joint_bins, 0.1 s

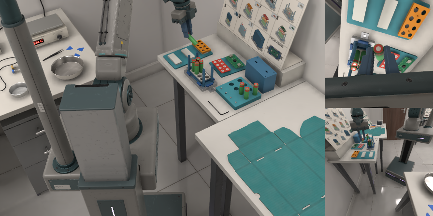R joints 5 43 -26 87 8 56 -83, 571 -247 943, -11 -15 -98, 80 -60 1, 17. Torso joints 524. Base. Camera -835 -232 1899, 71 6 -70, 2 -100 -6

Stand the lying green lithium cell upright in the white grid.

141 120 135 134 139 128 116 0 128 128 128 128
